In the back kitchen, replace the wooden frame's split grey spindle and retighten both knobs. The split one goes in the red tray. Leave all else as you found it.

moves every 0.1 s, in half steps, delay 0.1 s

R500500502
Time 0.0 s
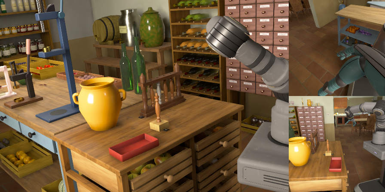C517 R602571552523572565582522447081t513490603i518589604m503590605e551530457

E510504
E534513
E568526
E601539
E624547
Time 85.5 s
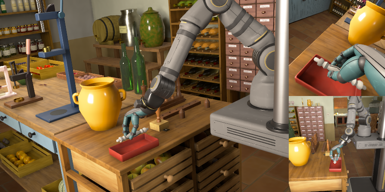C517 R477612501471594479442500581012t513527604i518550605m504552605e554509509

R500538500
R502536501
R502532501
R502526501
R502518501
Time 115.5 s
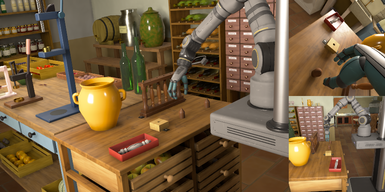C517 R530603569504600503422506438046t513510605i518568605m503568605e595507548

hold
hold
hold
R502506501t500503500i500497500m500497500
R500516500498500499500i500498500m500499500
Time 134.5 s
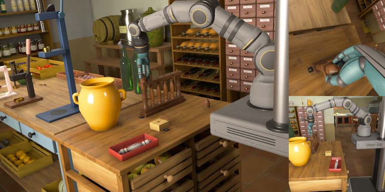C517 R492582585493592461517539590033t513517604i518562605m503562605e553516529

R494500500500364500500
R493500499500362500500
R494500498500362500500
R495498496500362500500
R497500495499364502500
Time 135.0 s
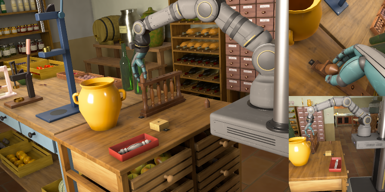C517 R492583585530592475430539560033t513517604i518562605m503562605e558515536

R498498493499362502500
R501498493499362502500
R502500494500362500500
R504500493500362500500
R505500494500362500500
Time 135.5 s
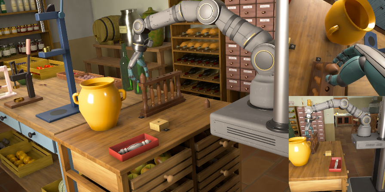C517 R492582585537592513413539470033t513517604i518562605m503562605e559520544

R505498494500362500500
R508498497500364500500
R508500497498364499500
R510500498498364499500
R508500499500362500500
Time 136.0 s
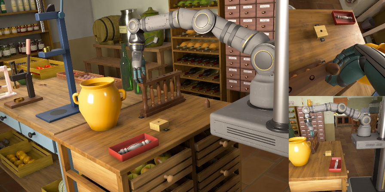C517 R492582585507592538483539410033t513517604i518562605m503562605e555530547

R510500501500362500500
R509500502500362500500
R507502504500370500500
R505500504500410500500
R503500503500454500500
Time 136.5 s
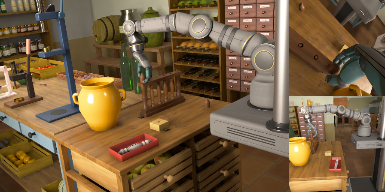C517 R493583585472592527565539435033t513517604i518562605m503562605e553532546

hold
hold
hold
Rt500503500i500498500m500498500
Rt500505500i500496500m500496500
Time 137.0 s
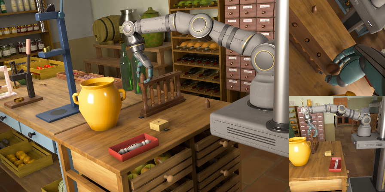C517 R493583585470592526569539439031t513518604i518561605m503561605e553532545

R502498501500502500500i500496500
R500498500500504500500t500504500i500496500m500496500
Rt500501500i500501500m500498500
R500500500500506500500t500506499i500496499
R501500498500518500500t501511497i500492498m501498499
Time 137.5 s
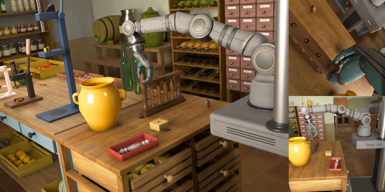C517 R493583585471592526568539438025t513521604i518559605m503558605e552532545

R501500498500538500500t501509497i500492498
R497500497500576500500t501510498i499492499m500497500
R494498498500612500500t501512497i499492498m500496499
R493498499502636501500t502515496i499491498
R493500499502644501500t502516495i499489497m500496498
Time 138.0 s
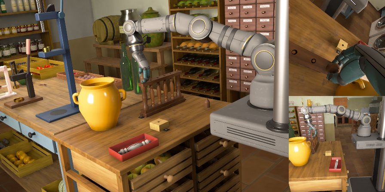C517 R492583585492592538520539410022t512522604i518558605m503557605e553533546

R493500502500644500500
R492498503500646500500
R493498505500646500500t503516495i499489497
R495498506502646501500
R495498509502646501500e517448472
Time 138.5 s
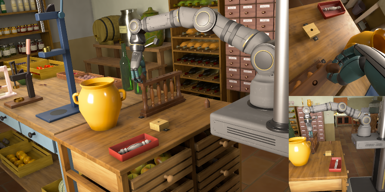C517 R492583585531592525429539442022t512523604i518557605m503556604e558524546

R495498509502646501500t503515496m501498500e507454464
R498500509502646501500
R499500510502646501500t503518495i500488497m500497500
R502498510500646500500t503521493i500487496m500497499
R503498508500646500500t503524492i499486496m500496499
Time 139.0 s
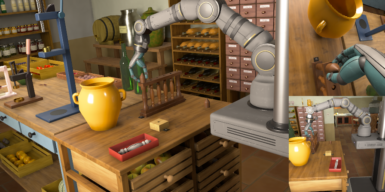C517 R492583585533592479421539548021t513522604i519556605m503555604e559515538

R506498508500646500500
R506498508501644498500
R508500507501646498500
R507500504501646498500t504522492
R509498502500646500500t504521493i499488496
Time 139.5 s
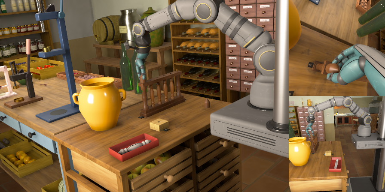C517 R492583585500592461498539592021t512522604i518556605m503555604e554515529

R507498501500642500500
R507498501498620499500t505519494i500489497m501497499
R504500501500590497500m501498499
R504500501498552499500i500490497
Rt505518494i499490497
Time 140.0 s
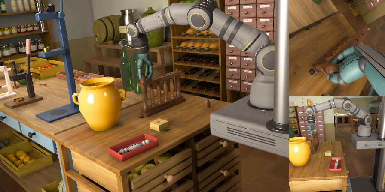C517 R493583585471592474566539564021t511522604i518556605m503555605e549520527

hold
Rt506520494i499489497m500497499
Rt506522493i499488496m500496499
R502498504498504499500t506523492i499487496
R503498503498522499500
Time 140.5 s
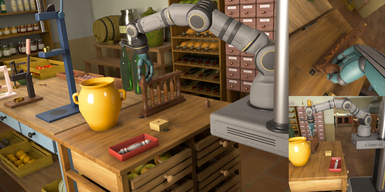C517 R493583585470592475569539561021t511522604i518556605m503556605e549520528

R503500503500548500500t507522492
R504500501500574500500
R504498498500594500500
R504498498497604500500t506521493
R503500497499608502500
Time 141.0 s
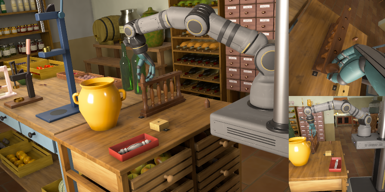C517 R493583585461592497592539509021t512523604i518557605m503556605e547525529

R503500497499610502500
R500500497500604500500t506519493i499488496
R501500498498572499500t506519494m501497499
R502500501498536499500
Rt506520493i499486496m501496499
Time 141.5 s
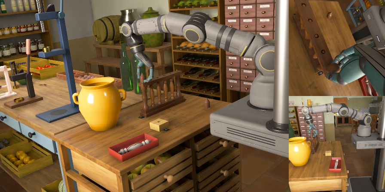C517 R492583584465592518582539459021t513523604i518557605m503556605e545531534

Rt505522492i499485495m500495498
hold
Rt504517495i499489497m500496499
Rt502506499i500496500m500499500
R503498503t500499500i500501500m500501500
